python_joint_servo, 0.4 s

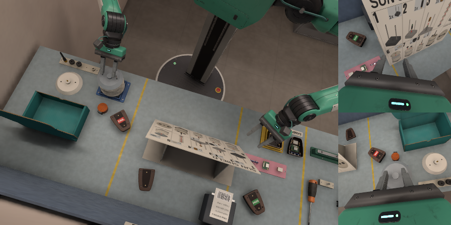R joints 21 51 -34 125 -144 73 35, 552 -256 165, 58 17 -80, 27 -96 -1, 38. L joints 16 95 -40 131 -123 38 36, 466 398 202, 54 -19 -82, -32 -95 1, 50. Torso joints 777. Base. Camera 849 134 1030, -32 -9 -94, -54 84 11
right.servo_j([0.373, 0.894, -0.598, 2.183, -2.520, 1.273, 0.606])
right.gripper.move(0.038)
left.servo_j([0.278, 1.651, -0.693, 2.292, -2.149, 0.671, 0.621])
left.gripper.move(0.050)
torso.move(0.777)
base.move(0.000, 0.000, 0.000)

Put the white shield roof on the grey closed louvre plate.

right.servo_j([0.357, 1.058, -0.503, 2.089, -2.271, 1.116, 0.404])
left.servo_j([0.278, 1.652, -0.694, 2.292, -2.149, 0.670, 0.621])
